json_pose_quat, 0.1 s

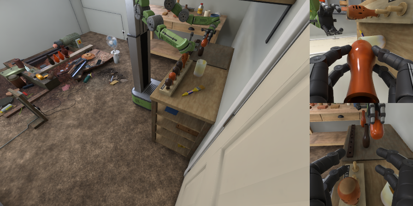R 486 -132 1042, 1 94 -35, 100 -1 0, 54, tips 19 -35 146, 18 35 146, -18 35 146, -18 -35 146. L 552 77 1018, -2 -93 -38, 3 38 -93, 32, tips 19 24 146, 18 -24 146, -18 -24 146, -18 24 146. Base. Camera 721 -1198 1514, -31 59 -75, 88 48 1
{"right": {"position": [0.486, -0.132, 1.042], "rotation": [0.403, -0.583, -0.578, -0.404], "gripper": 0.054, "thumb": [0.019, -0.035, 0.146], "index": [0.018, 0.035, 0.146], "middle": [-0.018, 0.035, 0.146], "ring": [-0.018, -0.035, 0.146]}, "left": {"position": [0.552, 0.077, 1.018], "rotation": [0.000, -0.018, -0.830, 0.557], "gripper": 0.032, "thumb": [0.019, 0.024, 0.146], "index": [0.018, -0.024, 0.146], "middle": [-0.018, -0.024, 0.146], "ring": [-0.018, 0.024, 0.146]}, "base": [0.000, 0.000, 0.000]}

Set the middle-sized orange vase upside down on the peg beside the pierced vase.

{"right": {"position": [0.489, -0.113, 1.049], "rotation": [0.445, -0.549, -0.546, -0.449], "gripper": 0.055, "ring": [-0.018, -0.036, 0.147]}, "left": {"position": [0.531, 0.052, 1.033], "rotation": [0.002, -0.013, -0.785, 0.620], "gripper": 0.018, "thumb": [0.018, 0.002, 0.137], "index": [0.018, 0.010, 0.130], "middle": [-0.018, 0.009, 0.131], "ring": [-0.018, -0.009, 0.130]}}
